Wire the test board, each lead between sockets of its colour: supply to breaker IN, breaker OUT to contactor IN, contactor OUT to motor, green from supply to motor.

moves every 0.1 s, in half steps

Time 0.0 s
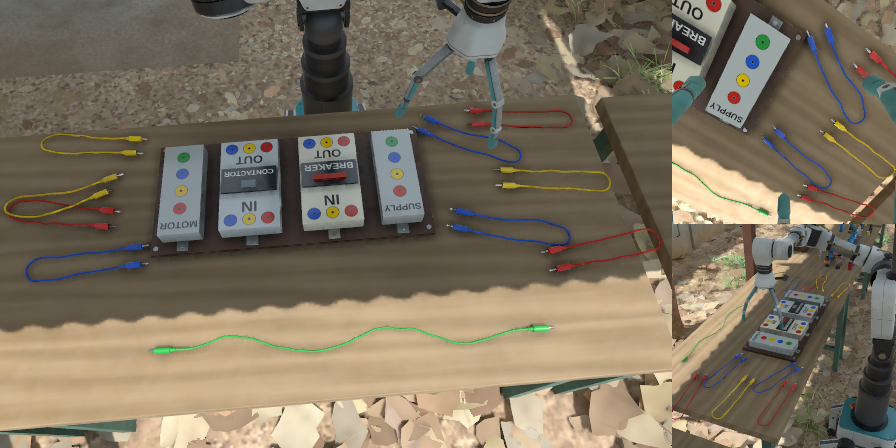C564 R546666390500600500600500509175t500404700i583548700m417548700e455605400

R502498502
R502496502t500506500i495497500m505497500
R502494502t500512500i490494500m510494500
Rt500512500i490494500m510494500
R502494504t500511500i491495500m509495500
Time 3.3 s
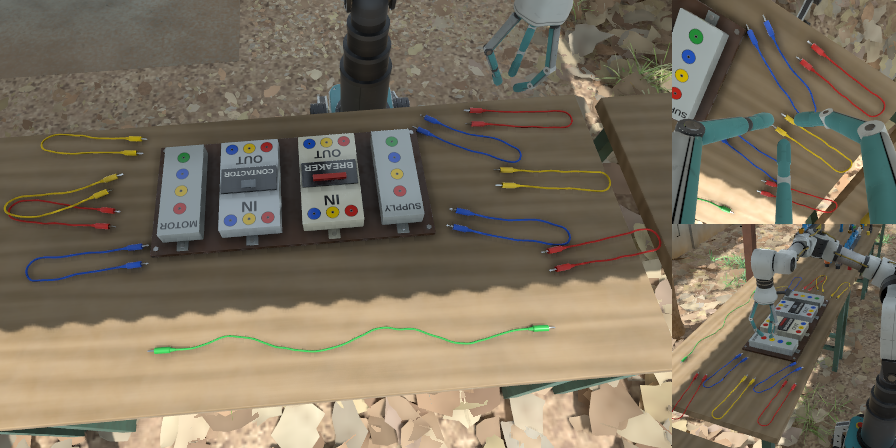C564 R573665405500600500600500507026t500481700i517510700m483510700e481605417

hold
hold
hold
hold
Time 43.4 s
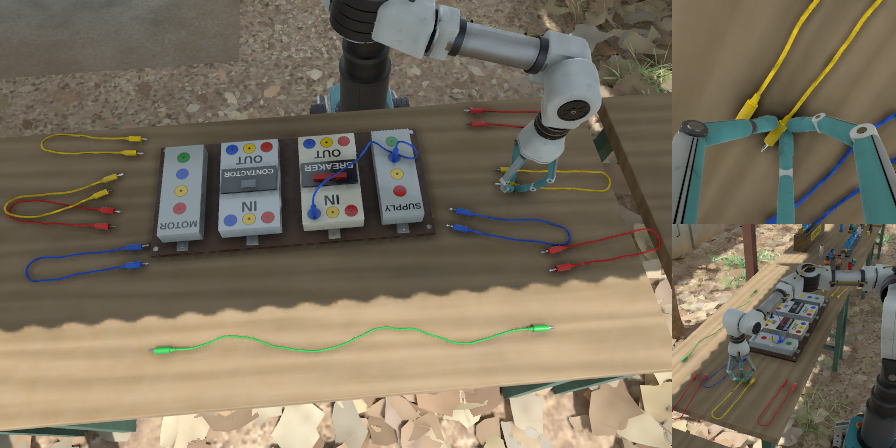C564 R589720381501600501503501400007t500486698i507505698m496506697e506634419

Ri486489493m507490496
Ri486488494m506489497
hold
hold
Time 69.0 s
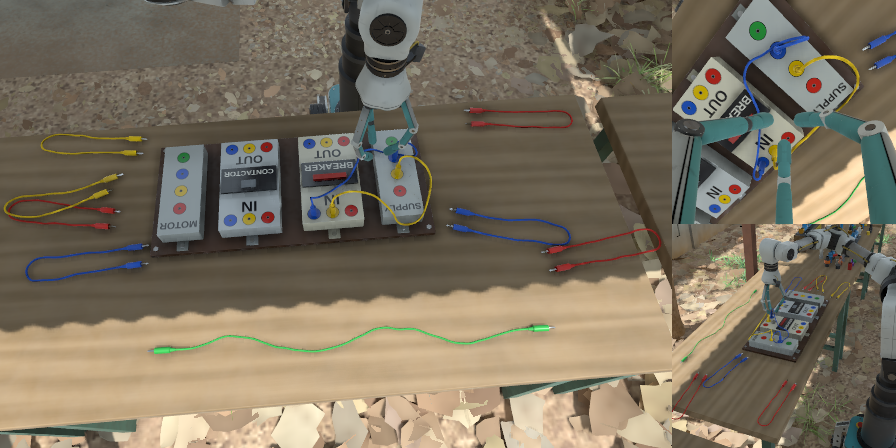C564 R512679378500600498529498404026t500480700i516510700m483510700e432614419

R639506618502514500500
R637510618502516500500
R639514616502516500500
R639518616502516498500e607488484
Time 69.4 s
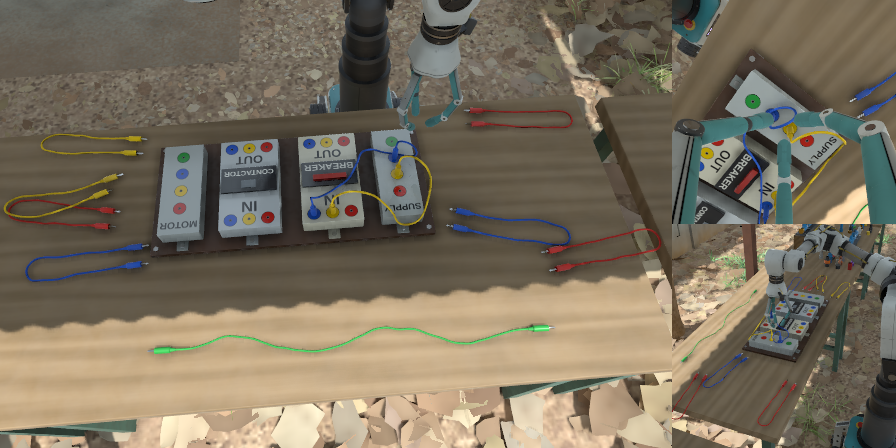C564 R536681397499600499520499402026t500480700i516510700m483510700e447611416

R637524616502514498500
R637530616502514498500
R635538616500514500500
R633546615500514500500
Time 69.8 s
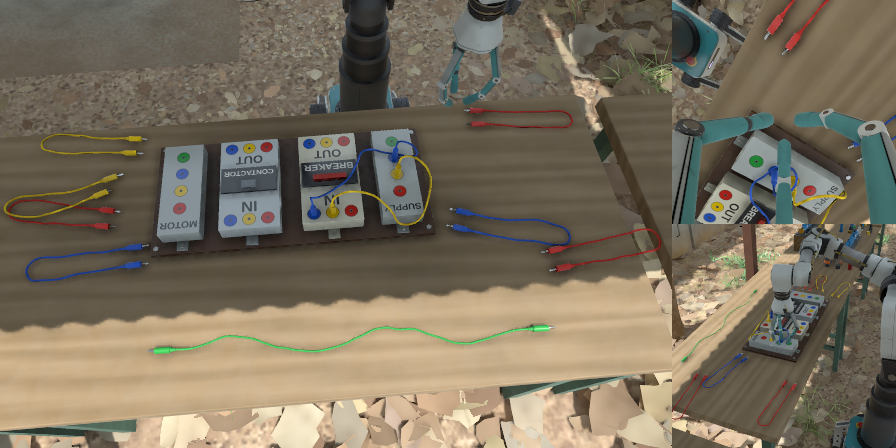C564 R557685414499600500513500401026t500480700i516510700m483510700e466609414

R628558609500512500500
R620570602500510498500e625526513
R598584583500508498500e605534512
R575594567502508498500
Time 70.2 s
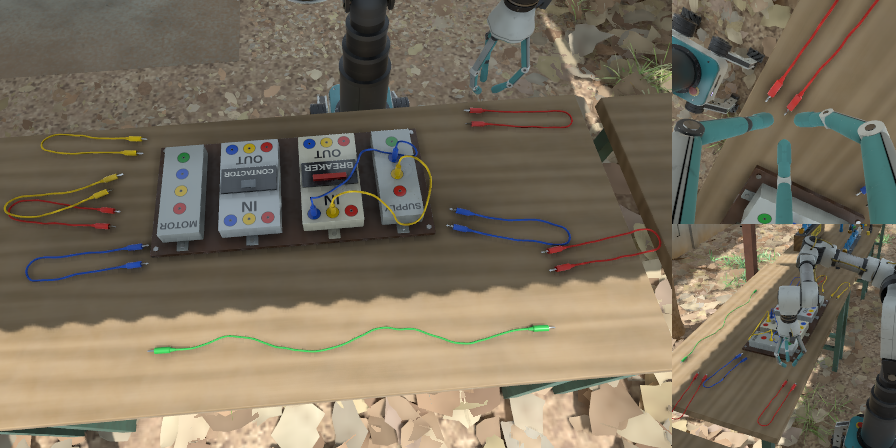C564 R576695429499600500507500400026t500480700i516510700m483510700e486612416

R552590546
R534578532
R521552518
hold
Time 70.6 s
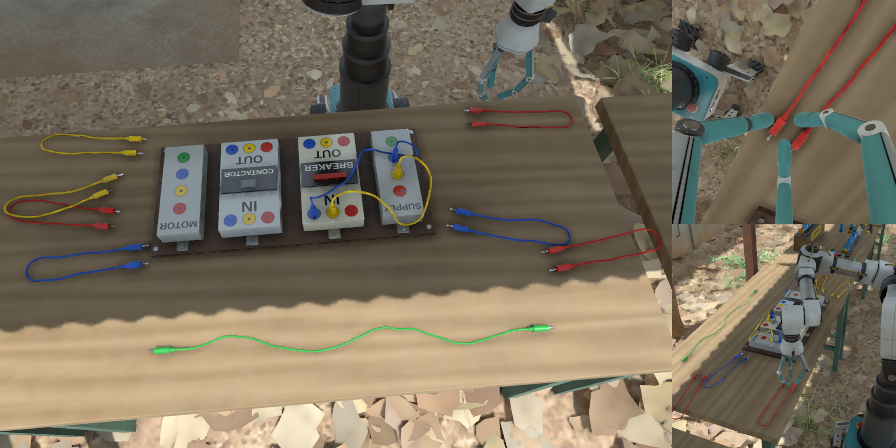C564 R583707435499600500504501400026t500480700i516510700m483510700e495619416

hold
hold
hold
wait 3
R500498500
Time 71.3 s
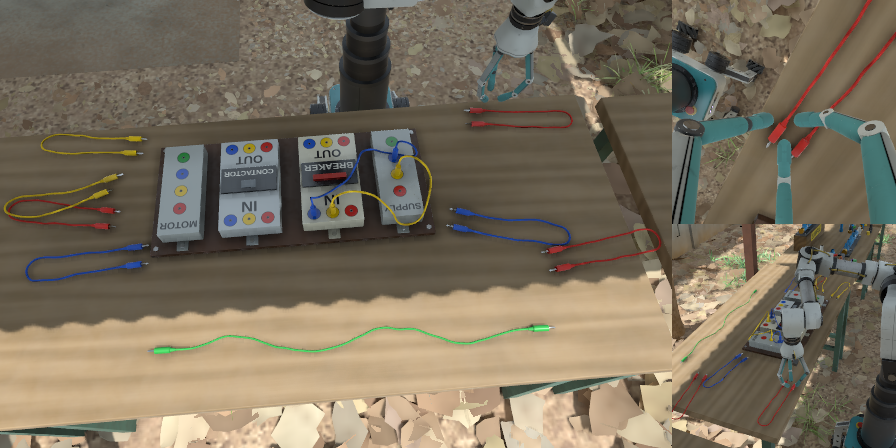C564 R583709435500600500504500400026t500480700i516510700m483510700e495620416

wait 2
R490514495498500500500
R479528489
R473544486
R473550486
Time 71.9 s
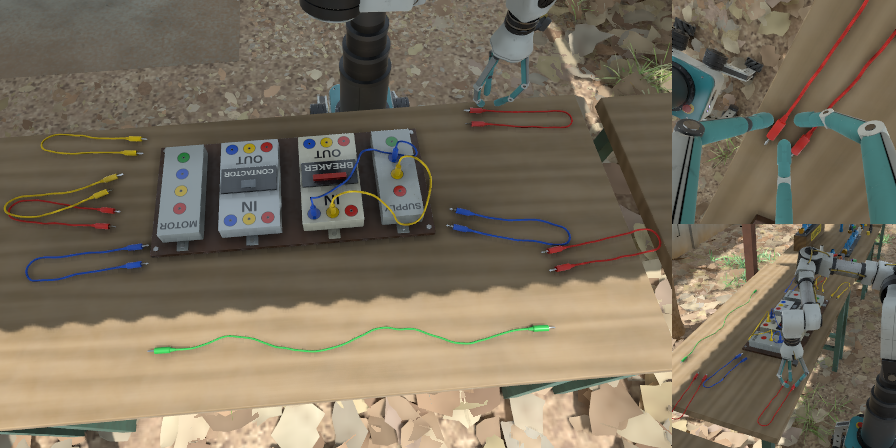C564 R581712434500600500504500400026t500480700i516510700m483510700e493621415

R481548491
R490542495
R494536498
R498530502
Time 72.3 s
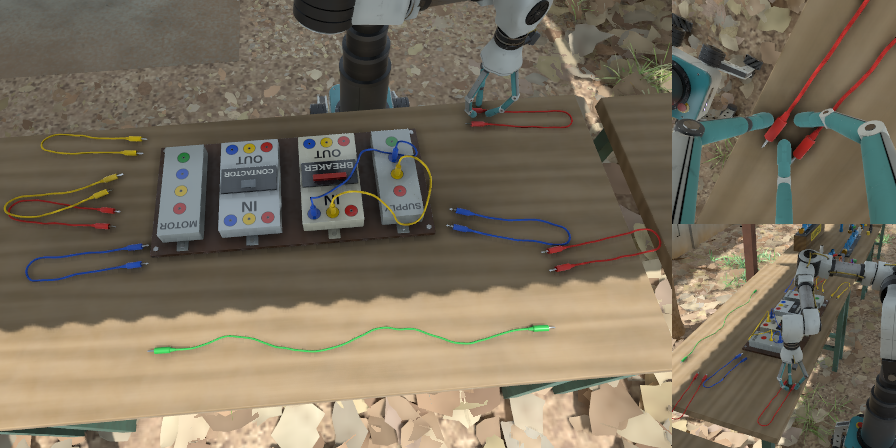C564 R578719432500600500504500400026t500480700i516510700m483510700e491625414

R500522502
hold
R500514502t500505500i496497500m504497500
hold
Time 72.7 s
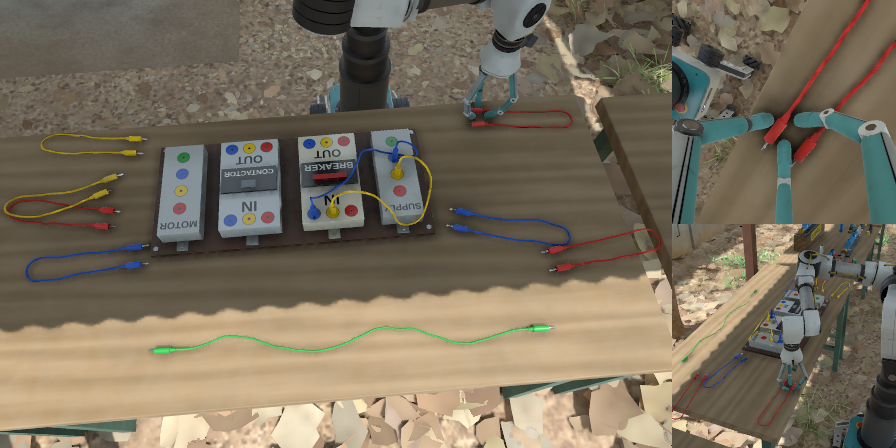C564 R578720433500600500504500400026t500481699i516510699m483510699e491626414

hold
Rt500505500i496498500m504498500
Ri496498500m503498500
Rt500505500m503498500
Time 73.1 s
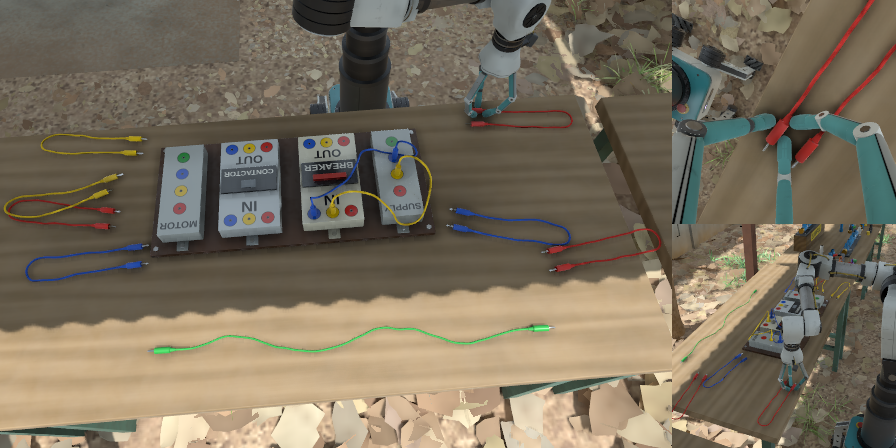C564 R578720433500600500505500400017t500483699i511507699m488508699e491626414

Ri497497500m503498500
Rt500505500i497497500m503498500
Ri497497500m503498500
Rt500501500i501500500m503498500
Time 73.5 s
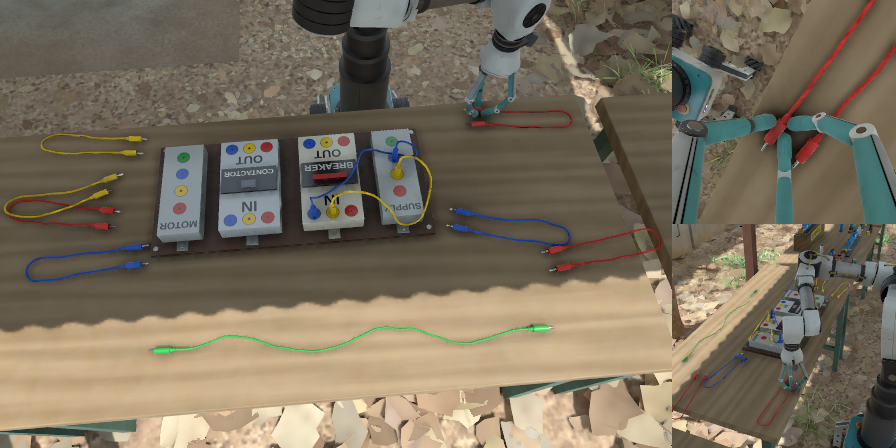C564 R578720433500600500505500400013t500484700i509506699m490506699e491626414

Rm503498500
Rt500502500i499499500m501499500
Rt500508498i492495497m508496497
Rt500514496i485491494m514492494
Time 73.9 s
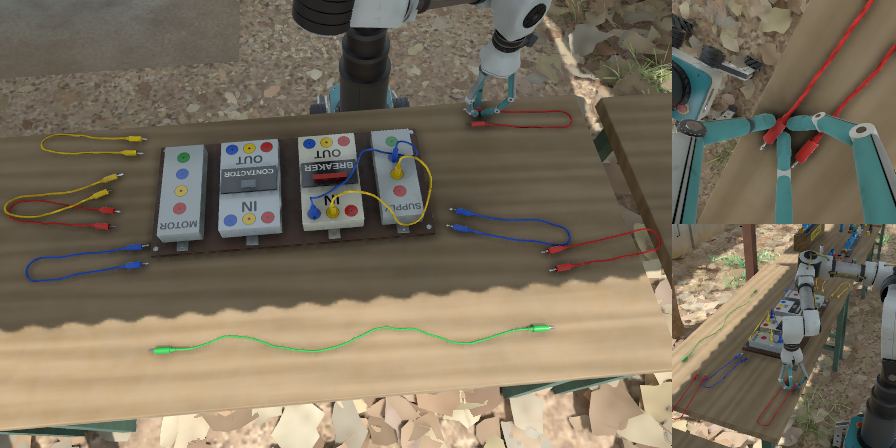C564 R578720433500600500505500400010t500483699i508505699m493505699e491626414

Rt500517494i482489492m517490492
Rt500516495i484490493m513490494
Ri485490493m512490494
hold
Rm511490494
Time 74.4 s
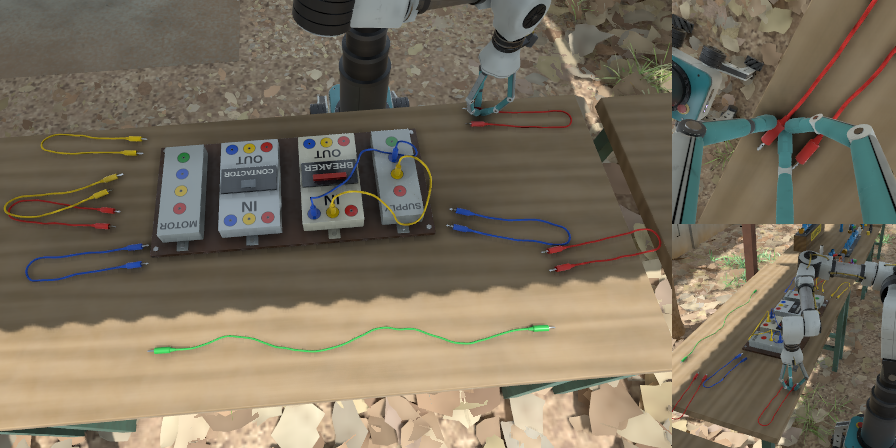C564 R578720433500600501505500400006t500485698i506504698m496504697e491626414

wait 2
R500478498e496478502
R498444494500498498500i486489493
R495400482503494492500
R490370469509486483500t500511497i492491496m505492497
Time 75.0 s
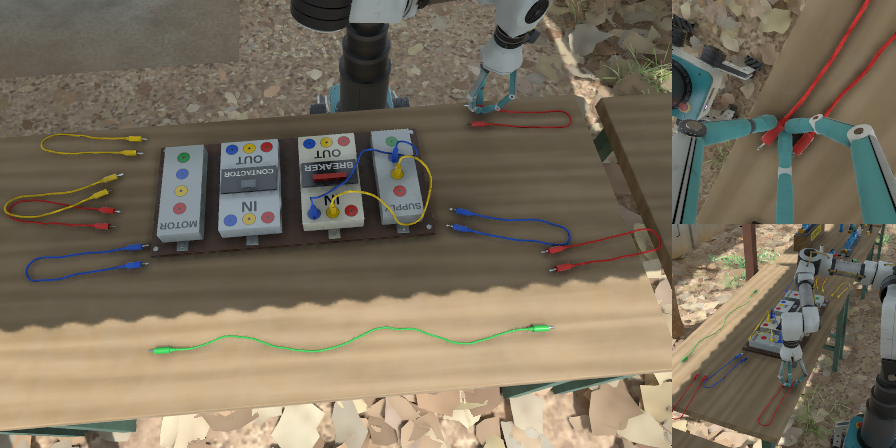C564 R578715432501600501505501400006t500485698i506504698m496504697e489622414

R480362445516480475500
R474370420522472466500t500512497i491491496
R466394396525468458500t500514496i489490495m508491496
R457418381524464450500t500516495i487489493m510489495
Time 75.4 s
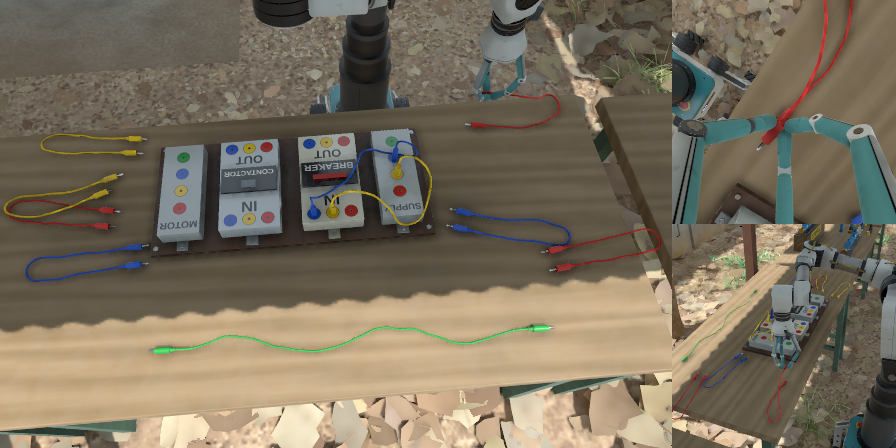C564 R576695422516598511518508402006t500484699i506504698m495503698e472621412

R442444372524464446500i486488492m511489494e361578492
R426464371522464442500t500514496i489489495m508490496e364588502
R411476378520464440500t500511496i493491496m504492497
R400484389517464437500
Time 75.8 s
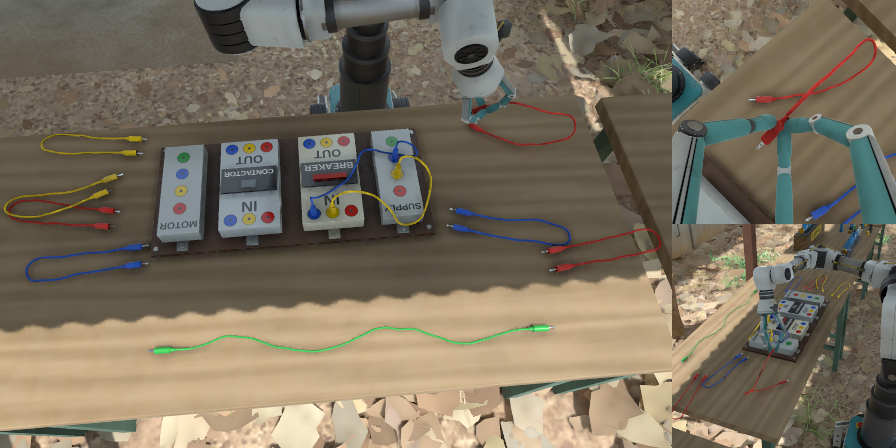C564 R567687404540587528539511409006t500484699i505503698m495503698e451633412

R390488398515466435500t500513496
R385492402513468433500t500514495i491490495m507491496
R379494405511472435500t500516495i489489494m509490495
R375498407509474435500t500517494i488487493m511489494e452576526
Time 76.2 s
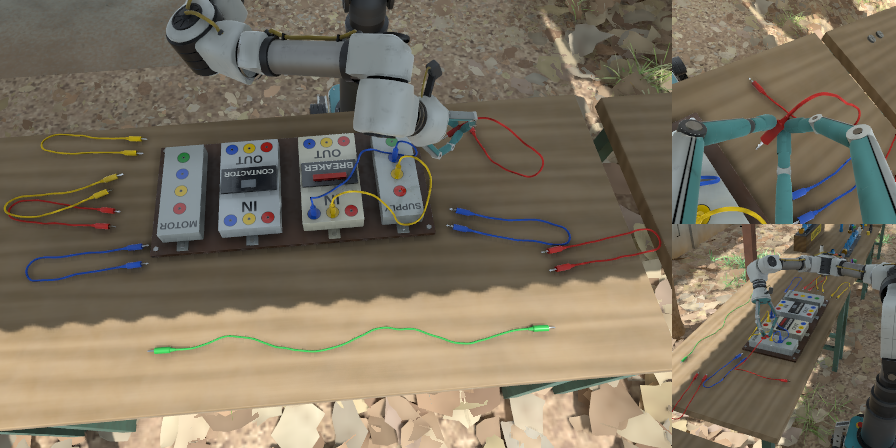C564 R551684390561567543557501418006t500484699i505503698m495503698e436648416

R373508409507478437500e473566520
R377524413506482441500t500516495m510489495e497558510
R403550431504486452500
R432576453503490462500t500511497i494491496m504493498
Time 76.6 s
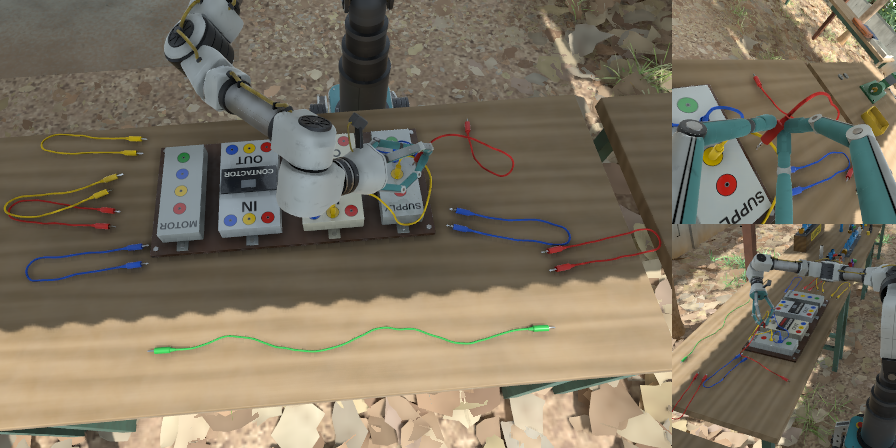C564 R532685376574544551563485424006t500484699i505503698m495503698e433657419

R464582477500492476500t500512496i493490495m504492497
R483574491t500513496i494491496m504493498
R496550498t500514495
R500528502
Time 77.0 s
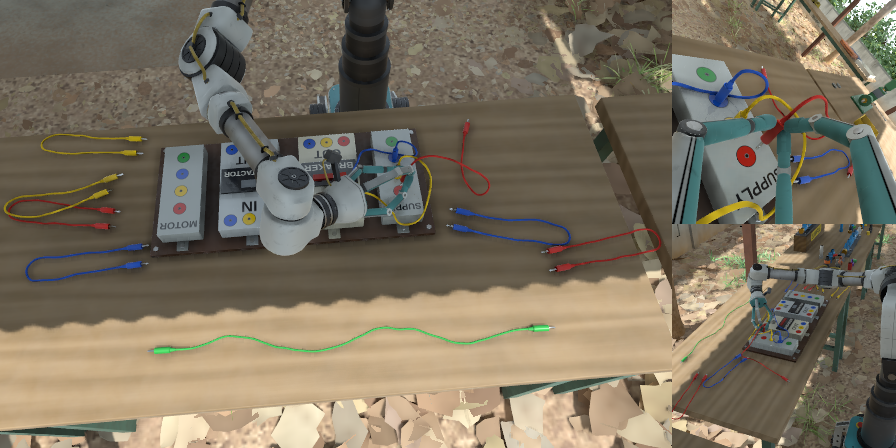C564 R528696373576536554563478426006t500484699i505503698m495503698e437665419

hold
hold
hold
hold
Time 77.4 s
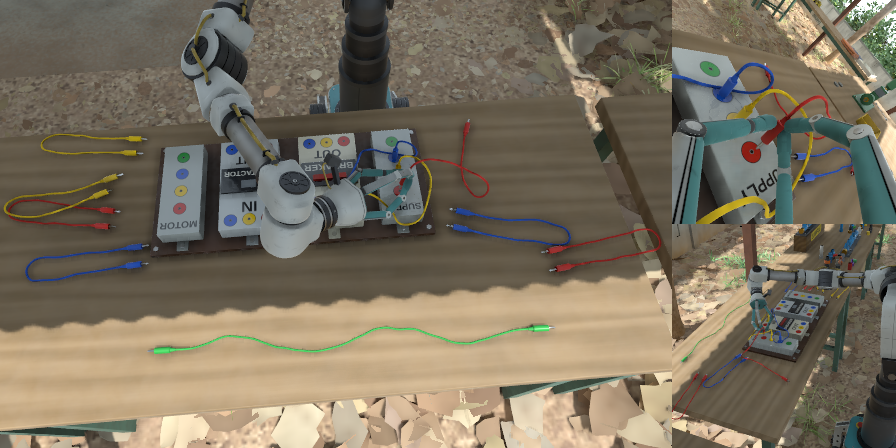C564 R528698373576536554563478426006t500485698i505504698m495503698e437665419

hold
hold
R502496504
hold
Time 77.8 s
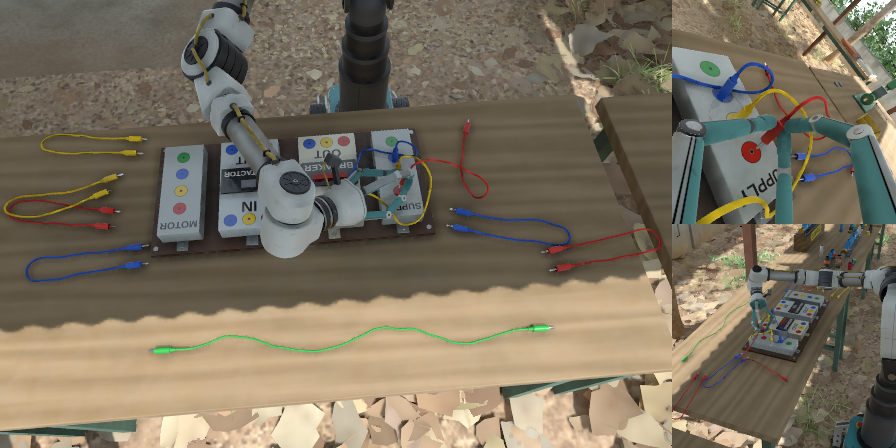C564 R528698373576536554563478426006t500485698i505504698m495503698e437665419

R502496504
hold
Rt500513496i495490496m504492497
hold
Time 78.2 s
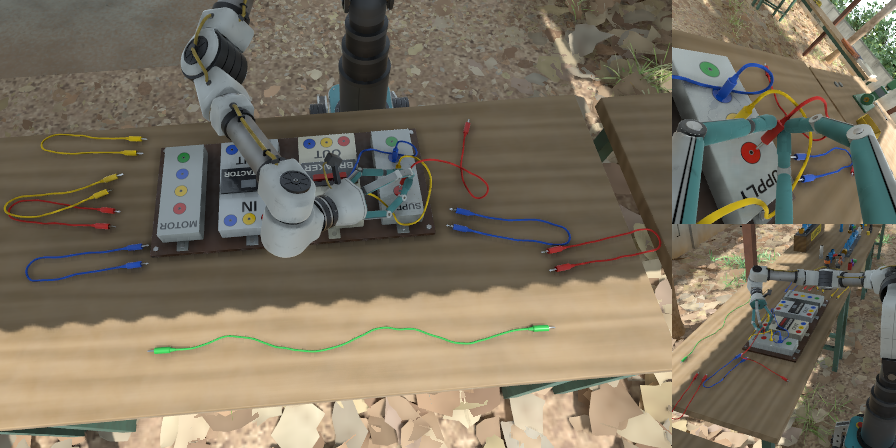C564 R528698373576536554563478426006t500485699i506504698m495503698e437665419

hold
R504506504500502500500
R504514504502502500500
R504518504
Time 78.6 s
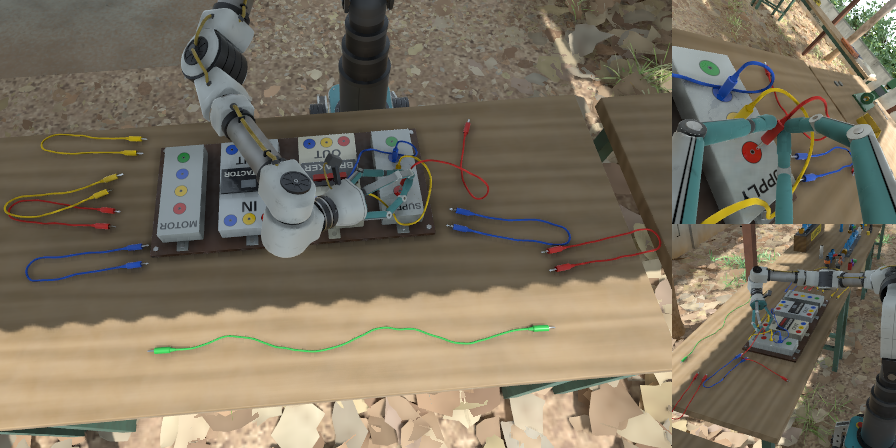C564 R528699374576536554563478425006t500484699i506504698m495503698e437666419

R504516504
R502514504
R502510502
R496506498t500511497i490494496m509494496
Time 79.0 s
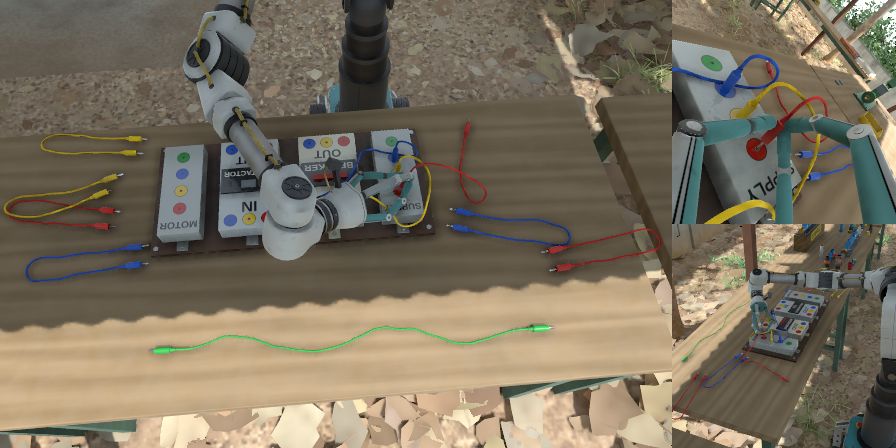C564 R528701374576536554563479425006t500484699i506504698m495503698e437667420

R492500495
R487498493
R485498491t500511497i489492495m510493495
R487502493t500513496i487491494m512492494
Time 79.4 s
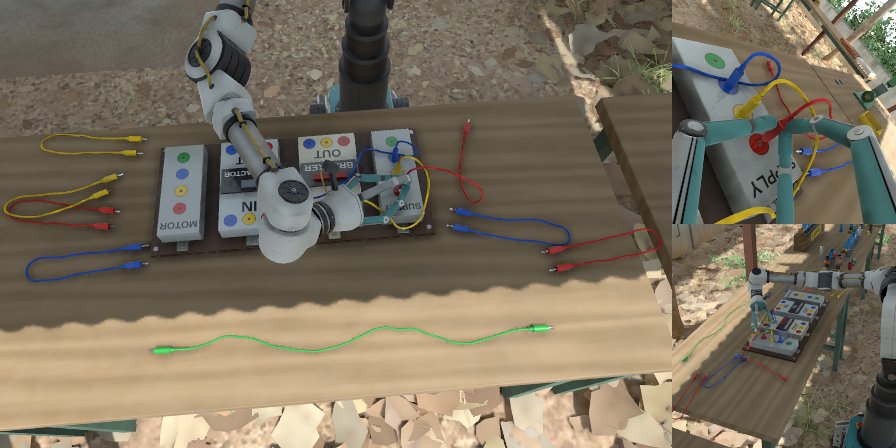C564 R527702372576536554563479425006t500485699i505505698m496504698e438667419

R492504495t500514495i485490493m513491493
R494506498t500515495i485489492m514490493
R496508500
R498510502
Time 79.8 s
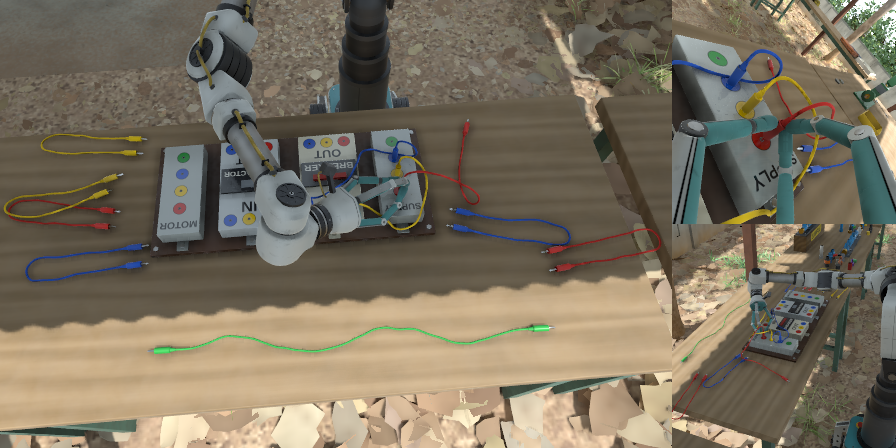C564 R526702371576535554563479425005t500486699i505505698m496504698e439666419

R500512504
R500512504
hold
hold
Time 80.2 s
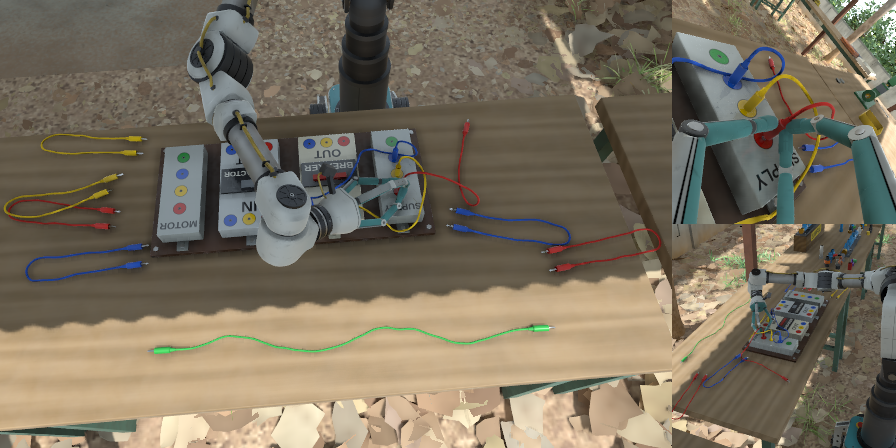C564 R526703372576535554563479425005t500486698i506505698m497504698e439667419

hold
hold
R502500504t500513496i485489493m512491494
R502496504498500504500t500508497i492493496m505495497e496490498
R504488506491504517500t500501500i503500500m494501501e472476500
